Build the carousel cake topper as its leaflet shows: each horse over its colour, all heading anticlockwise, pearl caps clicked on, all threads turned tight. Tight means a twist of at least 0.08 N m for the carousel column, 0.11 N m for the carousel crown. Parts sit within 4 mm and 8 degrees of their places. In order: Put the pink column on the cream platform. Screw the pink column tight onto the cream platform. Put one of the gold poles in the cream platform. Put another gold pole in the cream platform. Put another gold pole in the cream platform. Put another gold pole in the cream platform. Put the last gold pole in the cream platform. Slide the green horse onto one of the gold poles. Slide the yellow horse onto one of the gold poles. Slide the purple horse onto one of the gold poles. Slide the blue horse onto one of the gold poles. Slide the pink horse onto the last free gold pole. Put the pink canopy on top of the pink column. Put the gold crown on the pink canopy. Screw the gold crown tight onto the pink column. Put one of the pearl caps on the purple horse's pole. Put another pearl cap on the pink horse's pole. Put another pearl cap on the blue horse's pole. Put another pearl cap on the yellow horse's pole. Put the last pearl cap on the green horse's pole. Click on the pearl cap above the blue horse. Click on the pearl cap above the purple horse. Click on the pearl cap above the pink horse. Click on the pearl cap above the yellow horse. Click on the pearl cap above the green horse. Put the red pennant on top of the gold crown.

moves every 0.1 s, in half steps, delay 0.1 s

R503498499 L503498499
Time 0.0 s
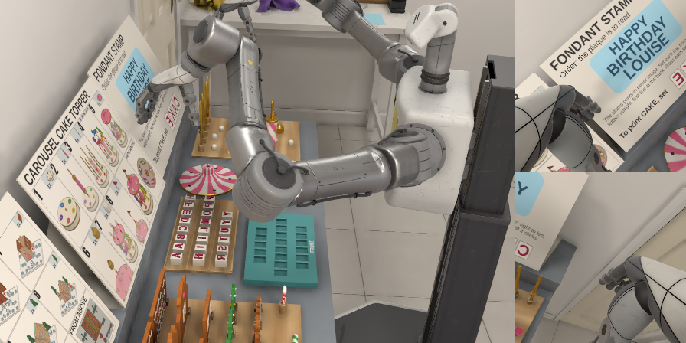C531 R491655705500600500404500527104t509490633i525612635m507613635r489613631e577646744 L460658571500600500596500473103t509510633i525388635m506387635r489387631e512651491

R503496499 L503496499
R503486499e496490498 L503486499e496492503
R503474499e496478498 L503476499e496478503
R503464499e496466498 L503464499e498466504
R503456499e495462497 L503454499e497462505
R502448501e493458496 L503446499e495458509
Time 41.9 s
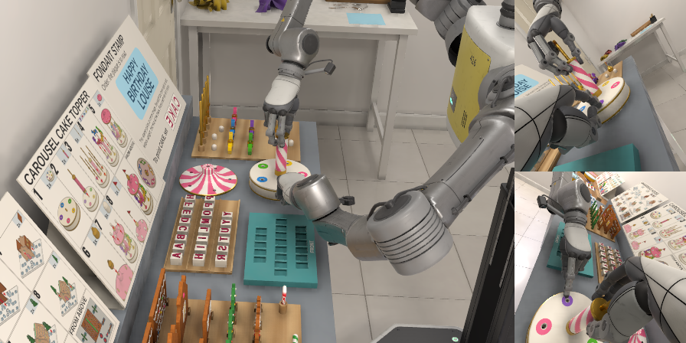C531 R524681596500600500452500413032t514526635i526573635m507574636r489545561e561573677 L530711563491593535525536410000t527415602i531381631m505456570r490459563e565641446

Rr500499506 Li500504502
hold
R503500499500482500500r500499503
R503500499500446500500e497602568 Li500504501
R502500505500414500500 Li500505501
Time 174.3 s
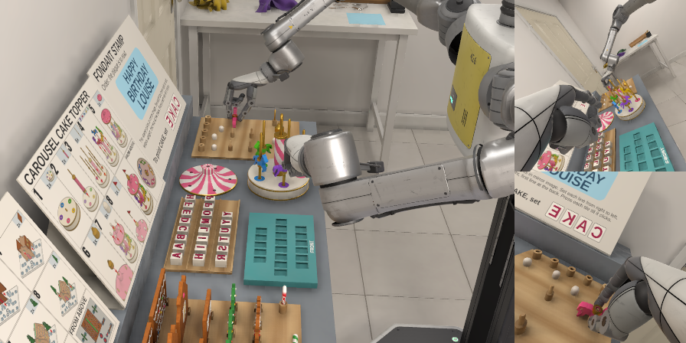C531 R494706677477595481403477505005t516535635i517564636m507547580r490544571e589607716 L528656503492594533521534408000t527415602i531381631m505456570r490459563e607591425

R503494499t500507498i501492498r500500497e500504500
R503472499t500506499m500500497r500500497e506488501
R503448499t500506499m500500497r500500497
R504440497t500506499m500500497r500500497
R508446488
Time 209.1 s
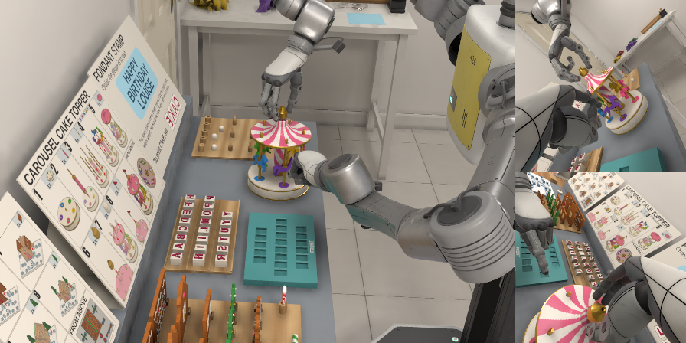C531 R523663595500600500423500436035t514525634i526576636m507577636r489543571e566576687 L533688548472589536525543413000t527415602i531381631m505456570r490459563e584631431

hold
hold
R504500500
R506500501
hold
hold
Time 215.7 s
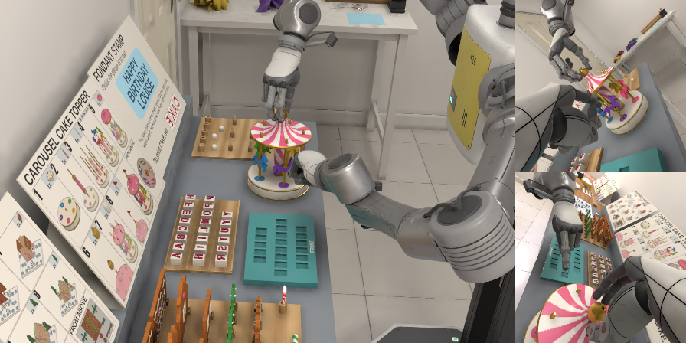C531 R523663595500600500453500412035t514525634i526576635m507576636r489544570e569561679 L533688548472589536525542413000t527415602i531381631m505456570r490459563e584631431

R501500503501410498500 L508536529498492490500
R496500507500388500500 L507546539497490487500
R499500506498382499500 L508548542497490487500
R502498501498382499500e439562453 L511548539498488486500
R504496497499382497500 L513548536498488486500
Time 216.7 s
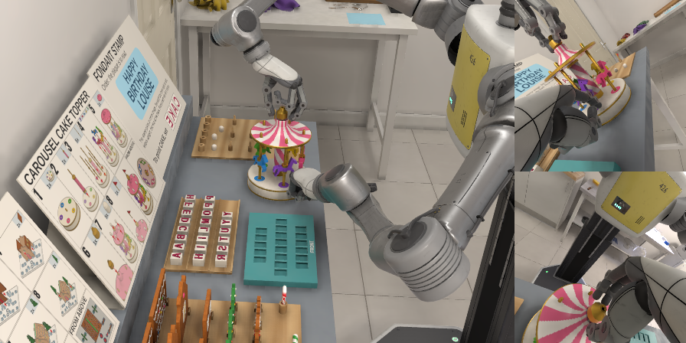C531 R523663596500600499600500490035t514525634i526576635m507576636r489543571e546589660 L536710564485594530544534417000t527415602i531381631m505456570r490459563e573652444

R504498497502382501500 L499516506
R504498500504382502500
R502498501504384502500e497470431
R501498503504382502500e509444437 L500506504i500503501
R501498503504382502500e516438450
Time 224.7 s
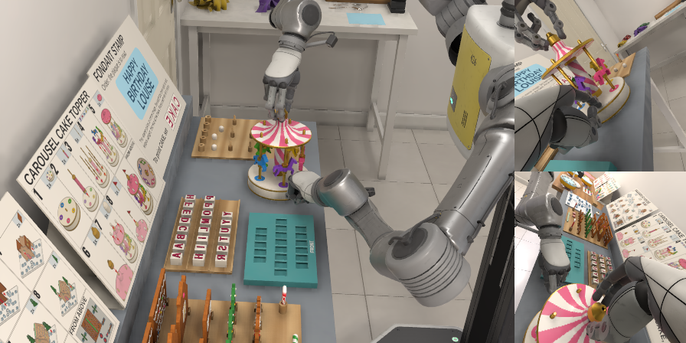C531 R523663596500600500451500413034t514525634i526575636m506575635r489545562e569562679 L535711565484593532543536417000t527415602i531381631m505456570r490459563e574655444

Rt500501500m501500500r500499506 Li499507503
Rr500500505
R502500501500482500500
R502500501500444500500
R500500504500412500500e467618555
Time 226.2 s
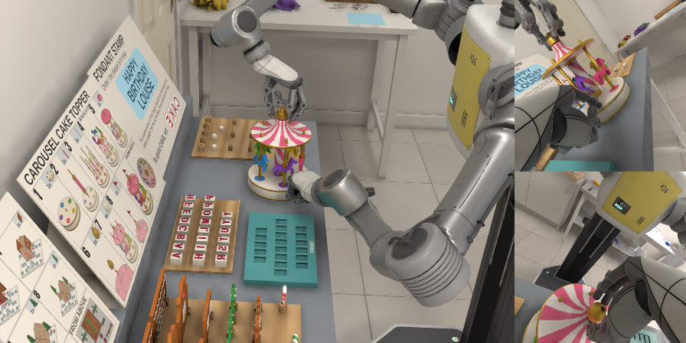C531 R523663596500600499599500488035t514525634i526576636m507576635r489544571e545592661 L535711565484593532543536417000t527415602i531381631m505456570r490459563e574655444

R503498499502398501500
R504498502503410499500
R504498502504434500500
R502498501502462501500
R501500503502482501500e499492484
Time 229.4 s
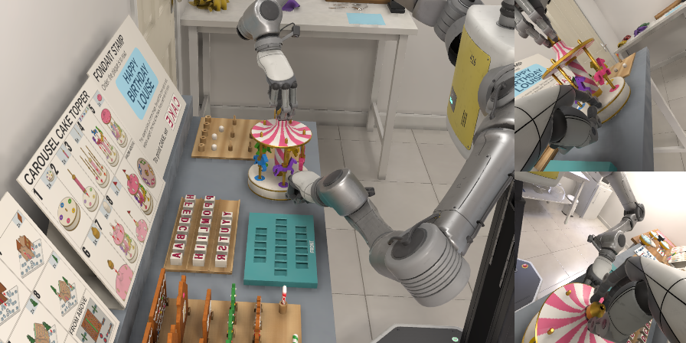C531 R523664596500600500526500403017t516532634i527566636m506565634r489546560e560586686 L535711565484593532543536417000t527415602i531381631m505456570r490459563e574655444

R506498501499542502500t502530488 Li499509503
R504498500500542500500t502530488
R504498500500542500500t502530489
R504498500500542500500t502529489i496483494
R504498500499534502500t502529489m500490496 L503502499
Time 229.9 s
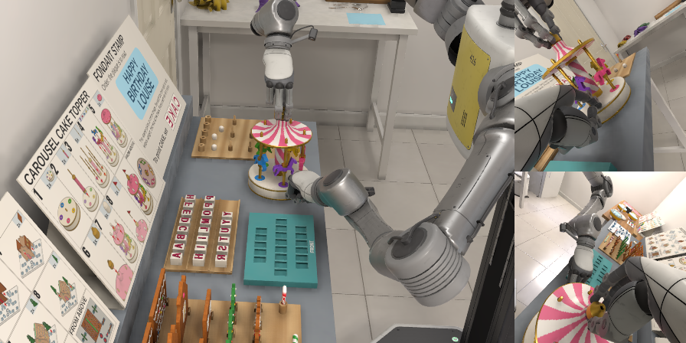C531 R523664596500600500493500400017t516532634i527566636m506565634r489546560e564580688 L535711565484593532543536417000t527415602i531382631m505456570r490459563e574655444

R505498498499522502500t502530488i495482493 L504492497
R505498498502516501500t502530488 L505484496
R504498497502520501500t502530488 L507482490i500506503
R504498497502526501500t502530488m500491496 L510484485i500503502
R505496498500528500500t501530488 L510486485i501496499
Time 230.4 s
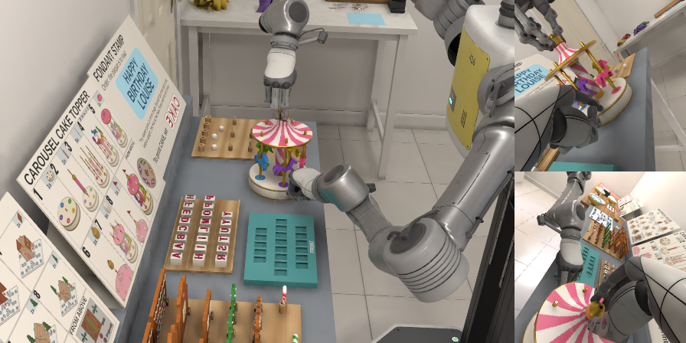C531 R523664596500600500472500404017t516532634i526567636m506564634r489546560e567573686 L536709564484594530544534417000t527415602i530389634m505456570r490459563e573652444

R505496498500522500500t501530488 L508488488i500495498
Rt501530488m499492497
R504498497501504503500t501530488m499493497 Li500496498
Rt501530488 Li500497498
Rt501530488
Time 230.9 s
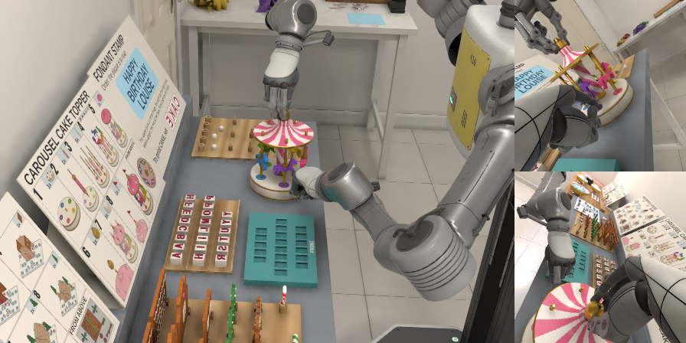C531 R523664596500600500459500409016t516532634i526566636m507563634r489546560e568567683 L537707561484594530544534417000t527415602i531384632m505456570r490459563e574650442

Rt501530489
Rt501530489
Rt500517495i498490497m500496499
Rt500502500i500499500m500499500
Rt500499500i500501500m500501500
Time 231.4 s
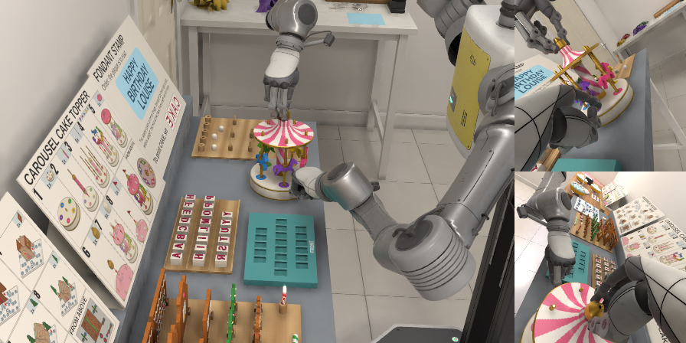C531 R523664596500600500458500409017t515532634i526566636m506563634r489546560e568567683 L537707562484594530544534417000t527415602i531382631m505456570r490459563e574650442

R503498499
Ri500501500m500502500
Rt500501499i500501500m500502500
Rt500497499i500505500m500505500
Rt499494499i500508499m500509500r500498505
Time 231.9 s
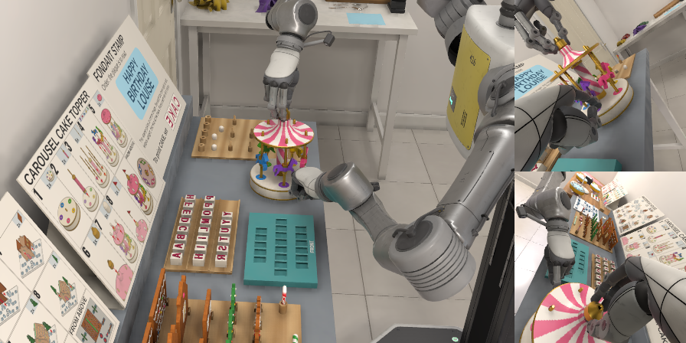C531 R523664596500600500458500409022t515529634i526568636m506566634r489546560e568567682 L537707561484594530544534417000t527415602i531382631m505456570r490459563e574650442

Rt499491500i500510500m500512501
Rt499495500i500507500r500499506
R502498501t500499501r500499506
Rr500499506
R502490501 L505492491
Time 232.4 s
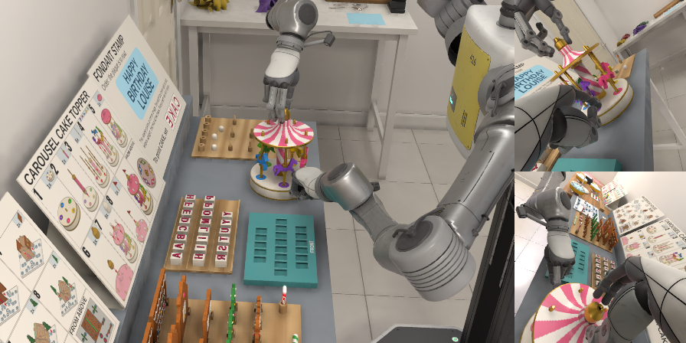C531 R523663596500600500458500409041t514522634i526579636m507578635r489544568e568566682 L537707561484594530544534417000t527415602i531382631m505456570r490459563e574650442

R503472499t500501500 L508480471501500503500
R503458499 L506458454502506510500
R504454500 L498432447502514519500
R504464500i500499500 L490420454503518524500
R502482501 L484428465503518521500
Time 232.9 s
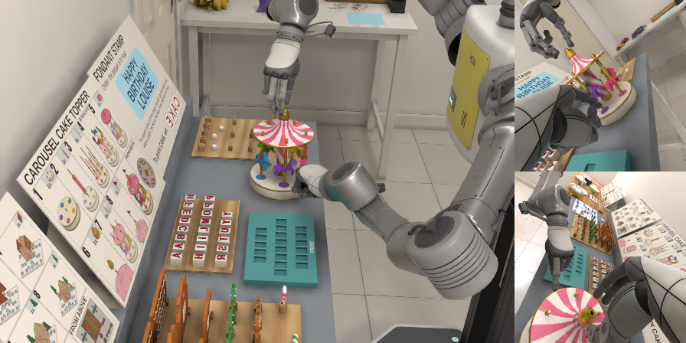C531 R523656596499600500458500409040t514523634i526579636m507578635r489544571e572562683 L537696552478592532535538415000t527415602i531382631m505456570r490459563e582638433

L489450478502514514500
L493474492501508507500
L500492500501502503500
hold
hold
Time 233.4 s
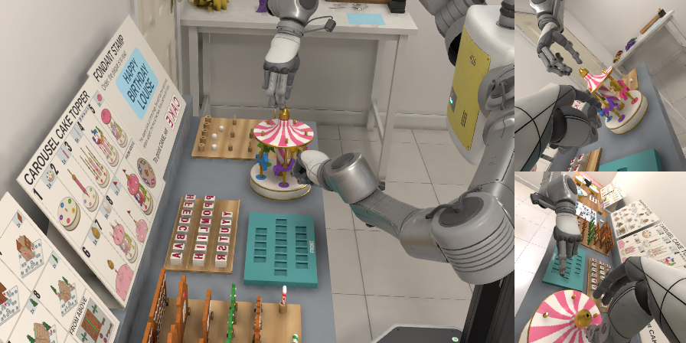C531 R523655596500600500458500409039t514523634i526578636m507578635r489544571e572562683 L534688548472589535524542413000t527415602i531381631m505456570r490459563e584632430

hold
R504498502 L502500501
Rt499497501i499505501m500497498
Rt498488501i497515502m499482487
Rt496477501i494523501m499473470
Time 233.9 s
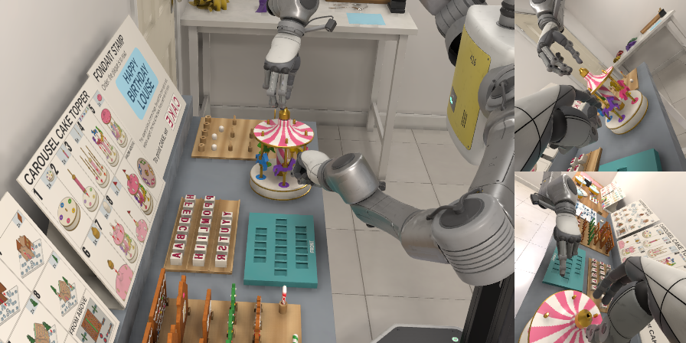C531 R523654596500600500458500409040t514522635i526579636m506578635r489544571e572562683 L534688548472589535525542413000t527415602i531381631m505456570r490459563e584632430

Rt496475499i493526498m500474454
Rt497479497i494519496m501487460
Ri496510497
hold
Rm500500498
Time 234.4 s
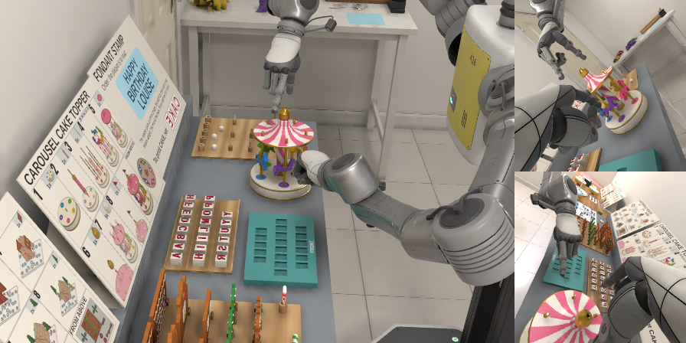C531 R523654596500600500458500409071t509491633i517609635m506547582r489544571e572562683 L534688548472589535525542413000t527415602i531381631m505456570r490459563e584632430

Rt500502501i499500500
R504492513500486500500t501506500i500496500
R505484530500470500500t501509501i500493500
R505484552500450500500t501510501i500491500
R505490565500436500500t501506500i500491500
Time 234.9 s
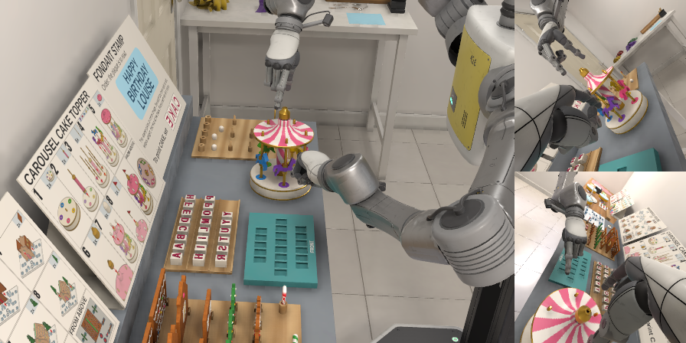C531 R524652601499600501476500403058t510500635i516602635m506547580r489544571e573570691 L534688548472589535525542413000t527415602i531381631m505456570r490459563e584632430

R505502574499428497500t501504499i500490500
R507516575499426497500t501506499i500489500
R510532573501424498500t501508500i500489500
R513544572501424498500t502509500i500489500
R516556571501424498500t502510500i500489500e471540492
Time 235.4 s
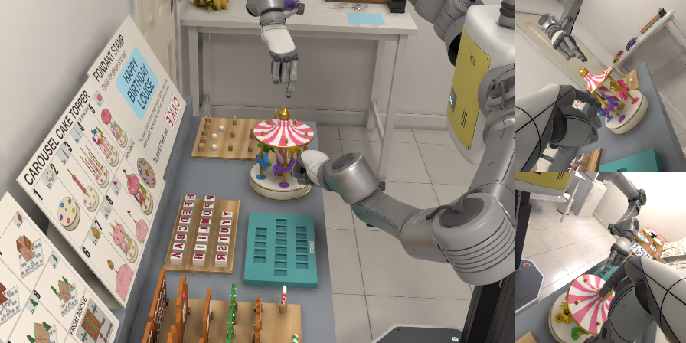C531 R525656618499600500534500406043t512508634i516587636m506547580r489544571e573583698 L534688549472589535525542413000t527415602i531381631m505456570r490459563e584632430

R518566570503424499500t502509500i500489500
R521574565503424499500t502509500i500489500
R524578559503426499500t501508500i500494500
R525584553503426499500t502508500i500496500
R525586548503426499500t502509500
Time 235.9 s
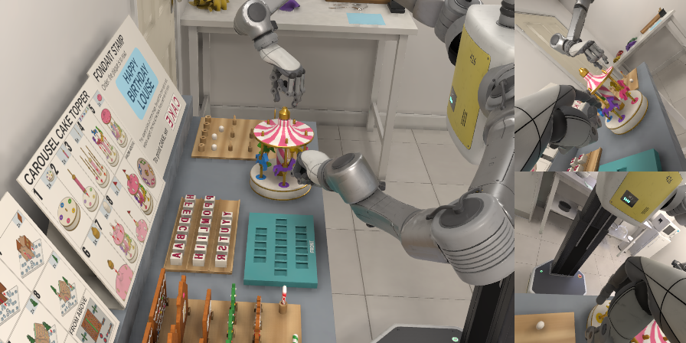C531 R530676636499600499588500452020t514523634i517572636m506547580r489544571e565595696 L534688549472589535525542413000t527415602i531381631m505456570r490459563e585632430

R523588543503430499500t500502500i500495499
R521584538503438499500t500510498i501487497m500500498r500500498e469532473
R519578530503452499500t500501500i499500500m501500500r500500501
R514568521502468501500t500502500i500501500m500500501r500500501
R509558513502484501500t500499501i499507501m500500501
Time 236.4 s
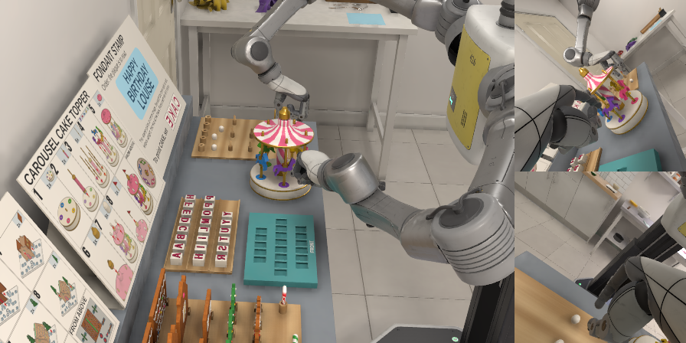C531 R534697644501600499600499497011t515530634i517567635m507547580r489543571e559604692 L534688548472589535525542413000t527415602i531381631m505456570r490459563e584632430

R507548508502494501500
R504540505502498501500t500501500
R504534502
R502526501
R503520499
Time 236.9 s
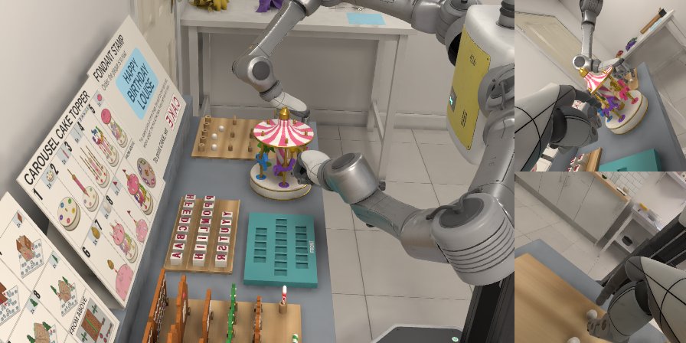C531 R534707645500600500600500500012t515530634i516570635m507547580r489544572e558609690 L534688548472589535525542413000t527415602i531381631m505456570r490459563e585632430

hold
hold
R502498501
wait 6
Rt500503500i500498500
R500500500t501505500i500496500
hold
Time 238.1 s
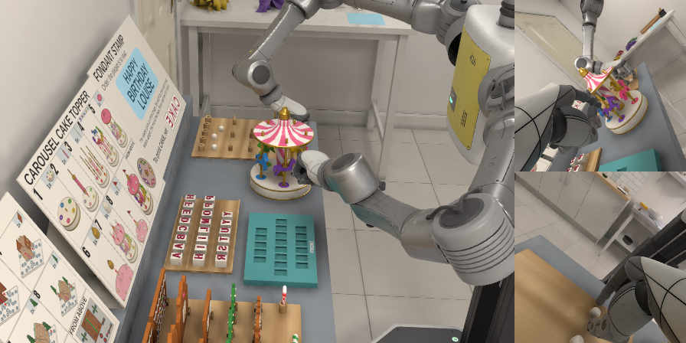C531 R534709645500600500600500500011t515531634i516570635m507547580r489544572e557611690 L534688548472589535525542413000t527415602i531381631m505456570r490459563e585632430

Rt500504500i500496500
Rt501504500i501496500
R503498499i501496500
Rt500500499i500499500
Rt500504498i500496498m500500499r500500499
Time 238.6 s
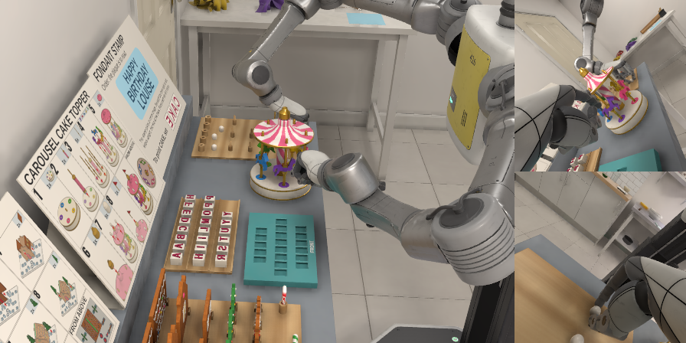C531 R534709645500600500600500500003t516537634i517565636m507547580r489544572e557611690 L534688548472589535525542413000t527415602i531381631m505456570r490459563e585632430

Rt501507498i501494498m500500496r500500497
Rt501507498i501494498
R502488501t501506499m500500496r500500497
R502464501t500505499m500500497r500500497
R503440495500486500500m500500497r500500497
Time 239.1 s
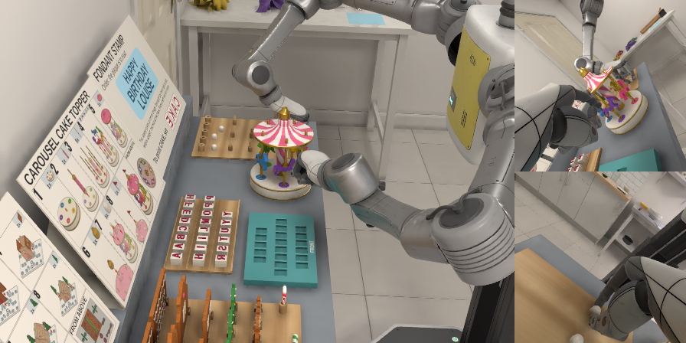C531 R534708645500600500600500500002t516537634i517564635m507547576r489544568e558609690 L534688548472589535525542413000t527415602i531381631m505456570r490459563e585632430

R502422483500462500500t500506498m500500497r500500497
R502416470500436500500e479438458
R501420458500418500500m500500497r500501497
R503424450503408499500
R503424441503404499500
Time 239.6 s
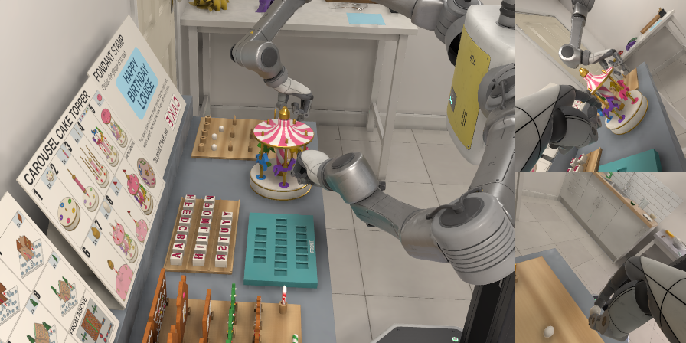C531 R534689639499600499589501546002t516537634i517564635m507547572r489544564e554595681 L534688548472589535525542413000t527415602i531381631m505456570r490459563e584632430

R508424432503402499500m500501498r500501499
R509426424503402499500e480434420
R509428417502402501500
R509432412500404500500
R508438410500404500500
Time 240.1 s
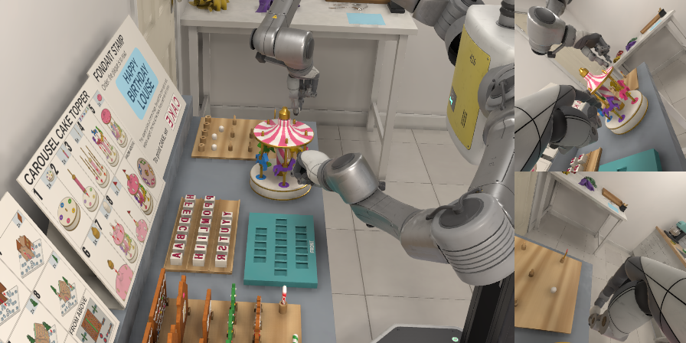C531 R536670620499600500522500598003t516537634i517564635m507548569r489545562e550579663 L534688548472589535525542413000t527415602i531381631m505456570r490459563e584632430

R507446411500404500500
R504456412500404500500e504456444
R501466413500404500500e507462454
R496478419500404500500e506474470
R490490427499404502500e505488491
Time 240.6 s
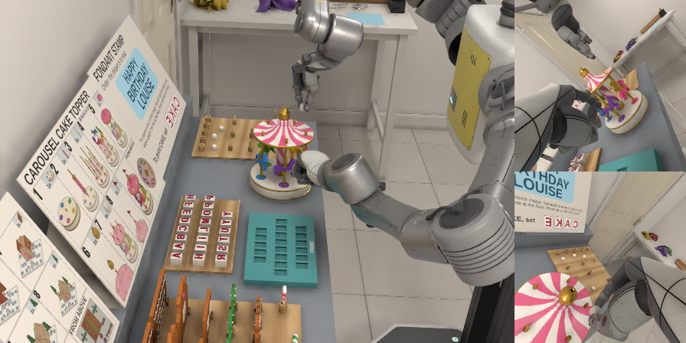C531 R536659596500600501441499580003t516537634i517564635m507548569r489545562e552568650 L534688548472589535525542413000t527415602i531381631m505456570r490459563e584632430

R478506437497408501500e500502509
R465526449497414501500
R459536466497430501500
R461540485497452501500
R470532498496474500500
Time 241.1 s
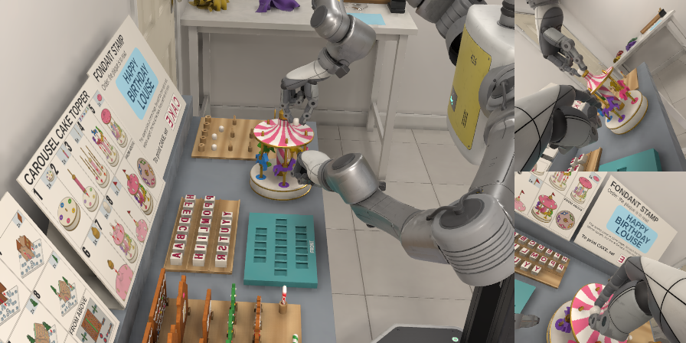C531 R529663582500600502402499520003t516537634i517564635m507548569r489545562e550572653 L534688548472589535525542413000t527415602i531381631m505456570r490459563e584632430

hold
R498504504
hold
hold
R503512504
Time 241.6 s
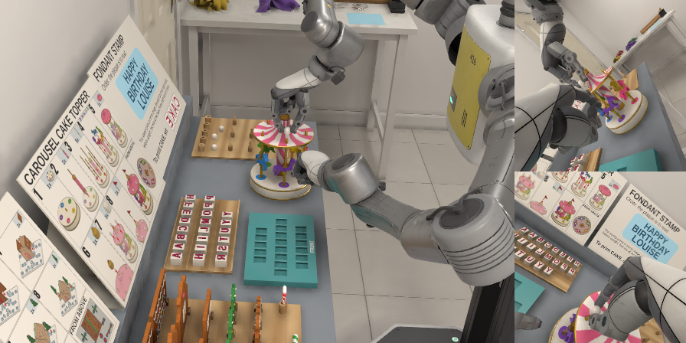C531 R526667582500600500401500513003t516537634i517564635m507548569r489545562e550574655 L535688548472589535525542413000t527415602i531381631m505456570r490459563e585632430

R503522504500500500500
R503526504
R503520504
R504512502
hold
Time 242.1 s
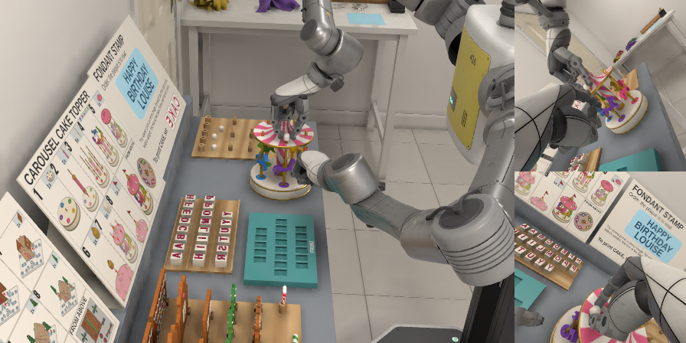C531 R526672582500600500401500513003t516537634i517564635m507548569r489545562e548577654 L534688548472589535525542413000t527415602i531381631m505456570r490459563e584632430

hold
hold
Rt500503499i500497499
Rt500501500i500499500
Rt500499500i500501500
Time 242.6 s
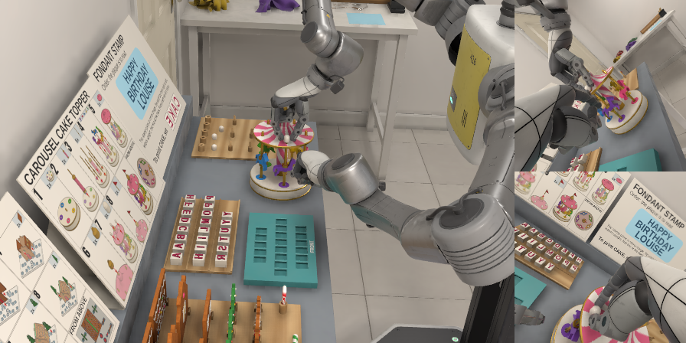C531 R526672582500600500401500513003t516537634i517564635m507548569r489545562e548577654 L534688548472589535525542413000t527415602i531381631m505456570r490459563e584632430

hold
Rt500499500i500501500
Rt500499500i500501500
Rt500497500i500503500
hold
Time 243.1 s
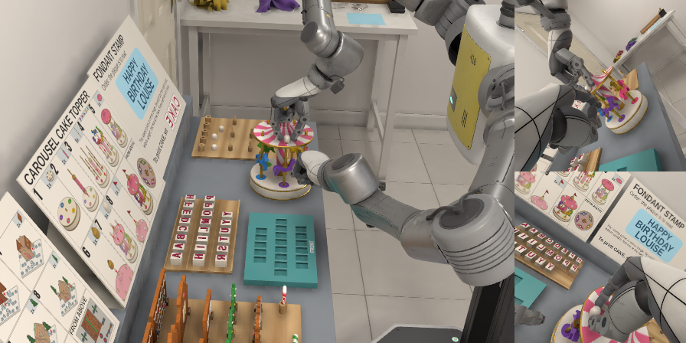C531 R526672582500600500401500513006t516535634i517566635m507548569r489545562e548577654 L534688548472589535525542413000t527415602i531381631m505456570r490459563e584632430

Rt499497500i499503500m500498503r500499504
Ri499502500m500498505r500499506
R503486504t499498500m500500504r500499506
R503462504i500501500m500501507r500499505
R501434512500502500500
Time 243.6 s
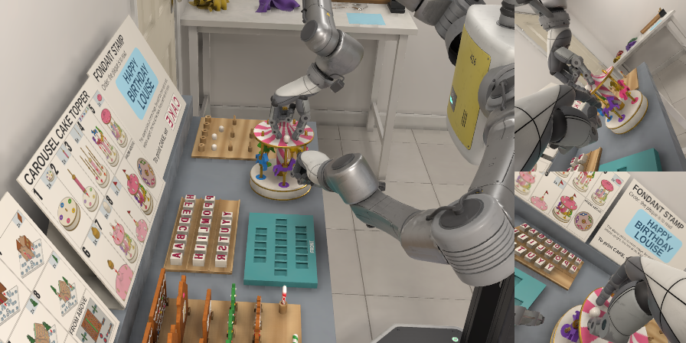C531 R526670582500600500401500513011t515532634i516570635m507547574r489544568e548577654 L534688548472589535525542413000t527415602i531381631m505456570r490459563e584632430

R498416530500506500500m499500505
R497424563500514500500r500500501
R496452601500520500500e551474584
R496492626500524500500m500500501e551496593
R498530631500522500500e543520592
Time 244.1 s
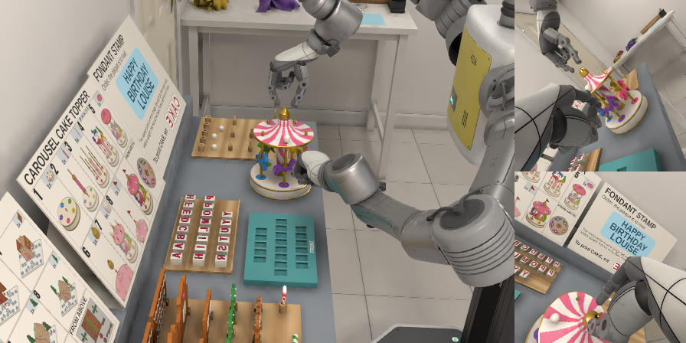C531 R525655597499600500403500523012t515531634i517571635m506547579r489544571e558568667 L535688548472589535525542413000t527415602i531381631m505456570r490459563e584632430

R501560626501520498500e532540583
R501578617501520498500e524548573
R502590611502518501500e520554562
R504598603502516501500
R501602595502516501500
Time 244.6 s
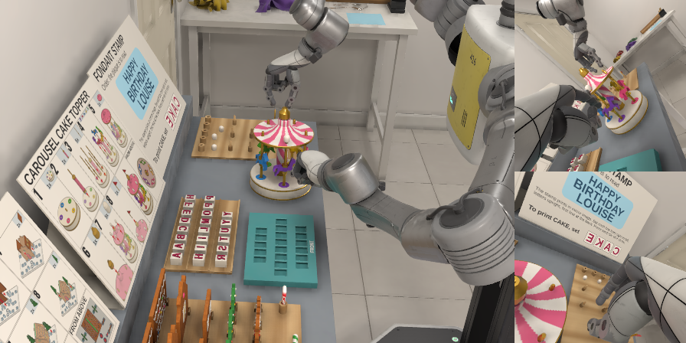C531 R524675630500600500409500541012t515531634i517571635m507547580r489544571e568580691 L534688548472589535525542413000t527415602i531381631m505456570r490459563e584632430

R500606588500516500500
R500604574500514500500
R500594558502510501500e492556516
R499578538e484546501
R500564518
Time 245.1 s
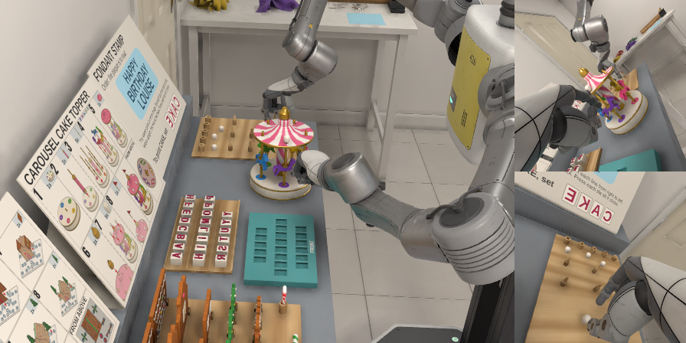C531 R523698647501600500413501550012t515531634i517571635m507547580r489544571e568592698 L534688549472589535525542413000t527415602i531381631m505456570r490459563e584632430

R502550505
R502538501
R502524501
hold
hold
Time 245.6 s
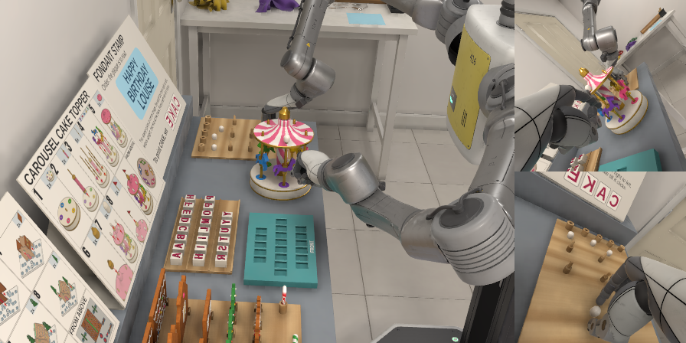C531 R523709648500600500413500550012t515531634i517571635m507547580r489544571e565600697 L534688548472589535525542413000t527415602i531381631m505456570r490459563e584632430

hold
Rt500501500i499499500
Rt501504500i500496500
R500498500
Ri500495500
Rt500503500i500495500
Ri500495500
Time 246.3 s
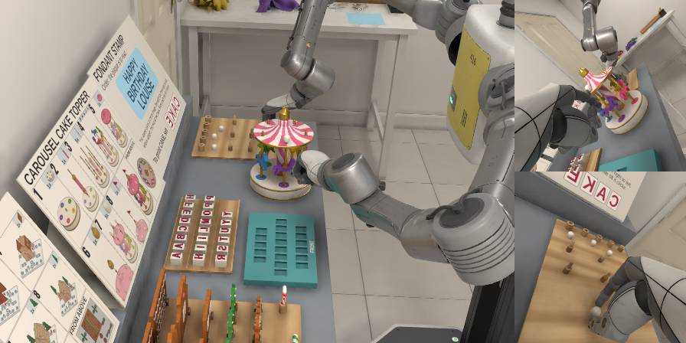C531 R523709648500600500413500550005t516535634i517566635m507547580r489544571e565601697 L534688548472589535525542413000t527415602i531381631m505456570r490459563e584632430

Rt501503501i501495500
Rt500501500i501497499
Rt500506498i501493497m500500497r500500498
Rr500500497
R502496501t501509497i501493498m500500496r500500497
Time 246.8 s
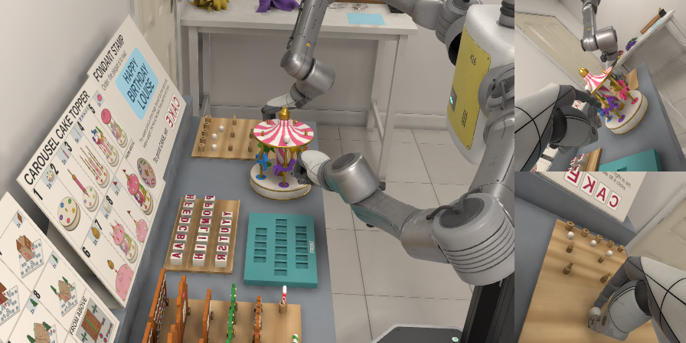C531 R523709648500600500413500550004t516535634i517563635m507547580r489544571e565600697 L534688548472589535525542413000t527415602i531381631m505456570r490459563e584632430

R503478499t501509498m500500497r500500497
R504460497500502500500t501507498i501494499m500500497r500500497
R504454488500506500500t500505499i500495499m500500497r500500497
R506454476500514500500m500500497r500501498
R512444454500528500500
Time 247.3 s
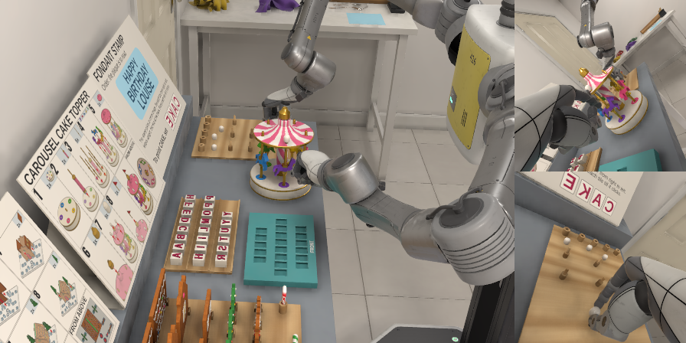C531 R523702647500600500415500552003t516536634i517563636m507547574r489544565e566596696 L535688549472589535525542413000t527415602i531381631m505456570r490459563e585632430

R519428436500540500500e457470442
R530414423500546500500e453462429
R538406421501548498500t501506499
R548406419501548498500i501494498
R550414415501548498500t501507498i501493498r500501499
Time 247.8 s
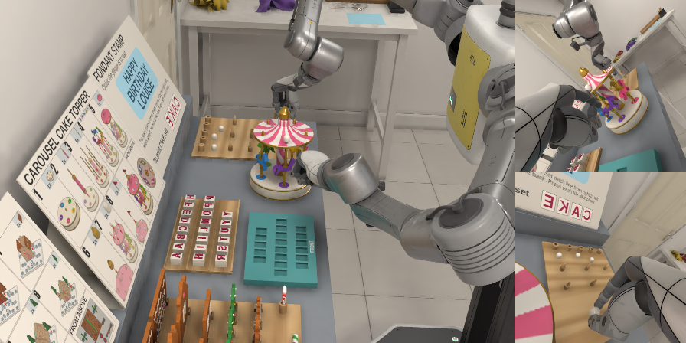C531 R529682630499600500439500579003t516536634i517563636m507547573r489545565e556587680 L534688548472589535525542413000t527415602i531381631m505456570r490459563e584632430

R546430405501546498500t501508498m500500498e453476398
R536446393499542497500i501493498r500501498e458462375
R525464385499532497500e464464367
R512478387499522497500m500500499e477462369
R503490410499512497500e485480398
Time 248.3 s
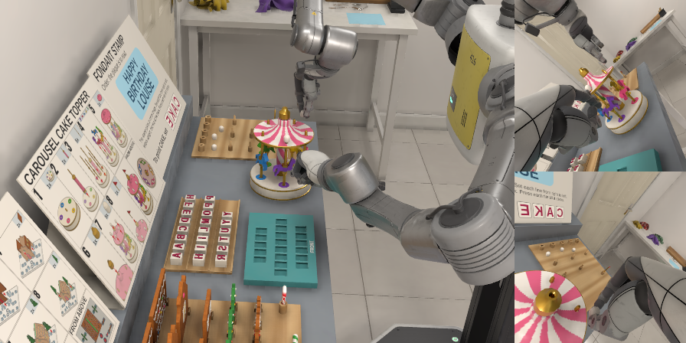C531 R538668607499600500468500595002t516536634i517563636m507548571r489546563e548579657 L534688548472589535525542413000t527415602i531381631m505456570r490459563e584632430

R500496437500506500500
R501500471
R501500494
Rt501506498i501493498
R502498501498500499500t501504499i501495499m500500501r500500501
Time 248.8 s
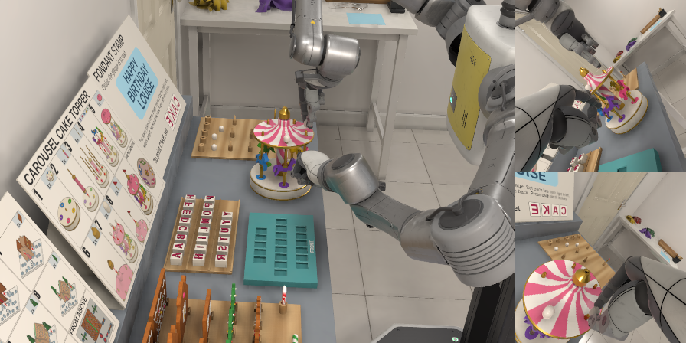C531 R538667593500600501474499597003t516536634i517563636m507548570r489546562e546577641 L534688548472589535525542413000t527415602i531381631m505456570r490459563e584632430

Rr500499502
R503500499m500500502
R504512502
R503522504499500502500
R503524504
